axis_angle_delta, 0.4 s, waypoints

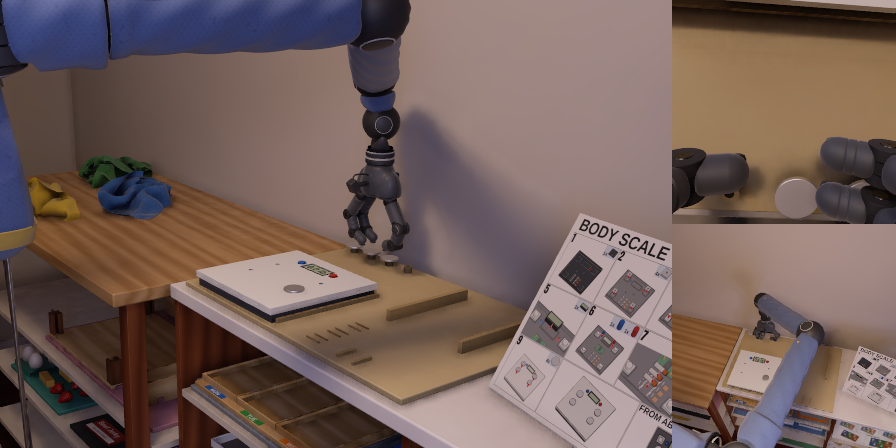R 913 -48 69, 1 2 -100, -1 100 2, 41, tips 0 -33 158, 15 31 161, -15 31 160. Base. Camera -240 -1405 588, 59 77 -26, 80 -61 2

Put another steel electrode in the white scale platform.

position: 4.9 1.9 -1.1; rotation: 0.79 -0.61 -0.01 1.0; gripper: 4.2; thumb: 0.0 0.0 0.0; index: 0.0 0.1 0.0; middle: 0.0 0.0 0.0
base: 0.0 0.0 0.0
